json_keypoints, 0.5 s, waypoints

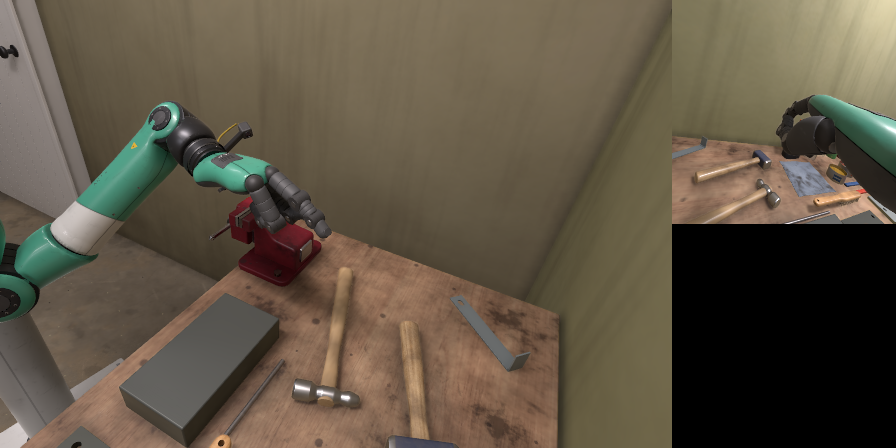R 449 312 1121, 64 10 -76, 75 -28 60, 0, tips 45 96 117, 40 136 150, 7 50 80. Camera 761 -14 1454, -48 68 -55, 78 62 8
{"arm": {"points": [372.0, 299.8, 1211.8, 441.9, 314.6, 1114.8, 456.9, 309.1, 1126.8], "thumb": [44.6, 95.8, 116.8], "index": [40.0, 136.2, 149.6], "middle": [7.4, 49.7, 80.4]}}

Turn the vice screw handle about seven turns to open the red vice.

{"arm": {"points": [181.6, 348.0, 1161.7, 264.2, 364.2, 1075.5, 277.3, 364.9, 1090.6], "thumb": [44.6, 95.7, 116.7], "index": [39.9, 136.5, 149.1]}}
